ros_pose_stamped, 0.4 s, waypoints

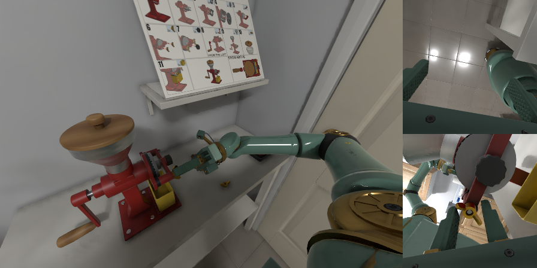R 411 -133 159, 0 100 0, 57 0 -82, 32. L 330 465 182, 0 0 -100, 0 -100 0, 110. Base. Head -34 34. Camera 171 -50 455, 68 -47 -56, -57 -83 0
right_pose: {position: {x: 0.4105, y: -0.1334, z: 0.1595}, orientation: {x: -0.674, y: -0.212, z: -0.209, w: 0.676}}
right_gripper: {position: 0.0318}
left_pose: {position: {x: 0.3302, y: 0.4646, z: 0.1816}, orientation: {x: -1.000, y: -0.001, z: 0.002, w: 0.001}}
left_gripper: {position: 0.1100}
base: {forward: 0.0000, left: 0.0000, turn_left: 0.000}
head: {pan: -0.601, tilt: 0.600}

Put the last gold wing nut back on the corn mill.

right_pose: {position: {x: 0.4097, y: -0.1731, z: 0.1549}, orientation: {x: -0.688, y: -0.218, z: -0.207, w: 0.660}}
